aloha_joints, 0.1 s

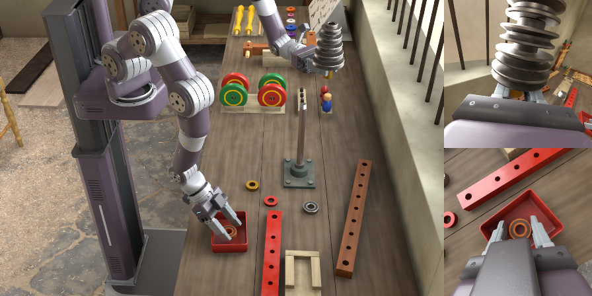R joints 37 52 74 75 -10 -60 -5, 332 -348 824, 59 -26 -77, -40 -92 0, 53. L joints 5 45 45 69 -55 -78 -163, 612 54 1122, 67 -74 0, -74 -67 0, 30. Torso joints 862. Base. Camera 447 -1319 1869, -10 79 -61, 99 9 -5
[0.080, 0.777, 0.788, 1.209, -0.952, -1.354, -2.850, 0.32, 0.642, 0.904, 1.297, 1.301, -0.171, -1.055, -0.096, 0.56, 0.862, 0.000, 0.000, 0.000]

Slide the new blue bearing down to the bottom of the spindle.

[0.080, 0.767, 0.791, 1.216, -0.949, -1.365, -2.852, 0.00, 0.649, 0.813, 1.311, 1.379, -0.177, -1.058, -0.099, 0.56, 0.863, 0.000, 0.000, 0.000]
